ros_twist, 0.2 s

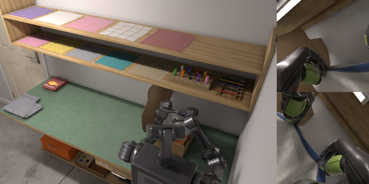R 543 45 327, 52 -1 -85, 79 37 48, 0, tips 18 45 122, 21 61 125, 4 57 124, -12 55 122, -27 56 109. L 540 192 331, 53 -2 -85, -79 -36 -49, 1, tips 14 -43 122, 21 -58 124, 4 -59 124, -13 -55 121, -28 -57 109. Base. Camera -667 -257 1384, 70 41 -58, 51 -86 0

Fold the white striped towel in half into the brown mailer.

right_twist: {linear: {x: 0.007, y: 0.008, z: 0.000}, angular: {x: 0.00, y: 0.00, z: 0.00}}
right_gripper: {position: 0.000}
right_thumb: {thumb_x: 0.000, thumb_y: 0.000, thumb_z: 0.000}
right_index: {index_x: 0.000, index_y: 0.000, index_z: 0.000}
right_middle: {middle_x: 0.000, middle_y: 0.000, middle_z: 0.000}
right_ring: {ring_x: 0.000, ring_y: 0.000, ring_z: 0.000}
right_little: {little_x: 0.000, little_y: 0.000, little_z: 0.000}
left_twist: {linear: {x: 0.007, y: 0.005, z: -0.001}, angular: {x: 0.00, y: 0.00, z: 0.00}}
left_gripper: {position: 0.000}
left_thumb: {thumb_x: 0.000, thumb_y: 0.000, thumb_z: 0.000}
left_index: {index_x: 0.000, index_y: 0.000, index_z: 0.000}
left_middle: {middle_x: 0.000, middle_y: 0.000, middle_z: 0.000}
left_ring: {ring_x: 0.000, ring_y: 0.000, ring_z: 0.000}
left_little: {little_x: 0.000, little_y: 0.000, little_z: 0.000}
cmd_vel: {linear: {x: 0.000, y: 0.000}, angular: {z: 0.00}}
